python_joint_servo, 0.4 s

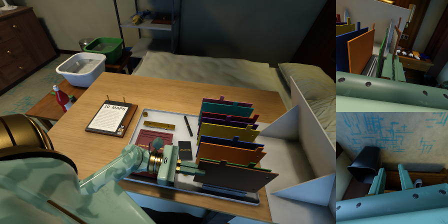R joints -21 19 -15 47 129 28 -72, 23 -442 456, 10 -41 -91, 79 59 -18, 30. L joints -18 18 -4 121 116 -57 109, 346 97 909, 48 -88 -1, -88 -48 -1, 2. Torso joints 323. Base. Head 39 46. Camera 134 51 1361, 54 44 -72, 63 -78 0
right.servo_j([-0.369, 0.324, -0.263, 0.815, 2.244, 0.485, -1.252])
right.gripper.move(0.030)
left.servo_j([-0.320, 0.321, -0.075, 2.120, 2.028, -0.992, 1.910])
left.gripper.move(0.002)
torso.move(0.323)
base.move(0.000, 0.000, 0.000)
head.move(0.681, 0.802)

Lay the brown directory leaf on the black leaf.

left.servo_j([-0.323, 0.325, -0.071, 2.137, 2.029, -0.987, 1.916])
left.gripper.move(0.000)
head.move(0.679, 0.803)
